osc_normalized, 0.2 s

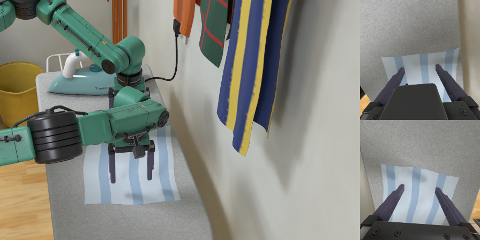R 496 -43 932, 0 0 -100, -100 7 0, 80. L 532 179 932, 0 0 -100, 99 -17 0, 80. Camera 293 -1071 1954, 23 75 -62, 97 -25 6

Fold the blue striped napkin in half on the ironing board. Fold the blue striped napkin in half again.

[-0.003, -0.005, -0.011, -0.002, 0.003, -0.066, -1.00, -0.002, 0.002, -0.010, 0.000, 0.006, 0.017, -1.00]
